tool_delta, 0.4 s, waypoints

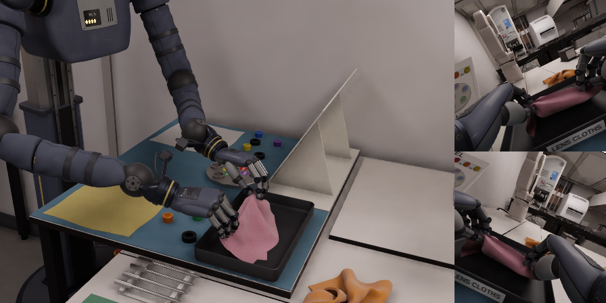R 14 607 953, 56 82 10, 79 -50 -35, 0, tips 13 53 119, 22 47 123, 3 57 126, -13 48 122, -28 50 109. L 68 606 1078, 33 83 -44, -80 50 34, 0, tips 16 -53 122, 21 -70 125, 4 -66 125, -12 -65 122, -28 -67 109. Base. Camera 670, 1 41 91, 100 -2 0

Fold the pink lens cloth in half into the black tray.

R501501500t506519488i497487492m501489495r500500500l500500500 L500497498505500502499t500497498i500501500m500502499l500500500 B500500500
